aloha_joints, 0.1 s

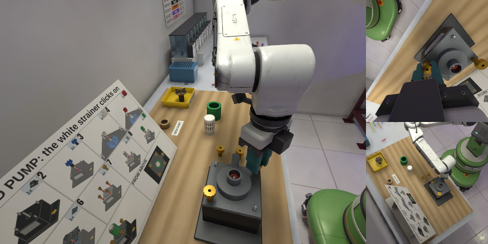R joints 30 91 -109 124 -100 74 138, 613 154 139, 0 0 -100, 68 74 0, 23. Torso joints 448. Base. Camera 691 446 494, 23 -74 -63, -97 -21 -10
[0.528, 1.586, -1.906, 2.165, -1.750, 1.284, 2.403, 0.25, 0.448, 0.000, 0.000, 0.000]

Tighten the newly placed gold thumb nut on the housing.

[0.530, 1.587, -1.907, 2.164, -1.750, 1.282, 2.391, 0.41, 0.448, 0.000, 0.000, 0.000]
